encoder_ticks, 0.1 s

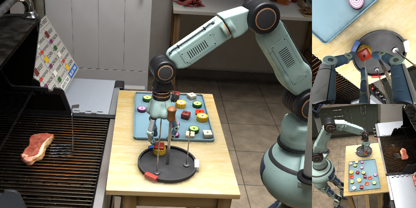R joints -33 23 96 -2 56 -103, 413 280 1018, -3 3 -100, -73 68 4, 46, tips 0 -31 147, 26 15 146, -28 16 146. Torso joints 281. Base. Camera 18 1499 1832, 28 -83 -47, -94 -35 6
1673,2307,3137,2023,2682,877,46,0,-31,147,26,15,146,-28,16,146,281,0,0,2048

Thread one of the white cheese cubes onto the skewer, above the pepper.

1673,2306,3136,2023,2684,878,51,0,-34,146,29,17,146,-29,17,146,281,0,0,2048
